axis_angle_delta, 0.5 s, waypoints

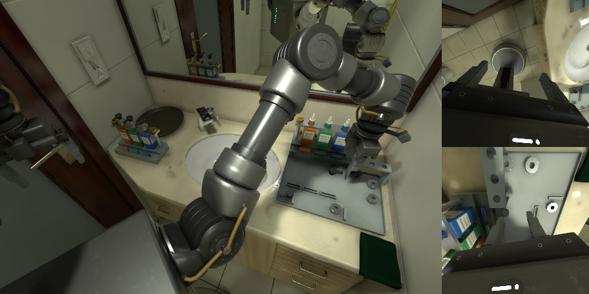R 67 -785 130, 0 -1 -100, -73 68 -1, 46. L 387 -22 343, 0 0 -100, 0 -100 0, 110. Base. Camera -101 -212 690, 62 -33 -71, -54 -84 -9

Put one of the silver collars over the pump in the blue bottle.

right position: -5.6 10.8 -7.1; rotation: 0.03 0.01 1.00 7.3
left position: 0.0 0.0 0.0
base: 0.0 0.0 0.0
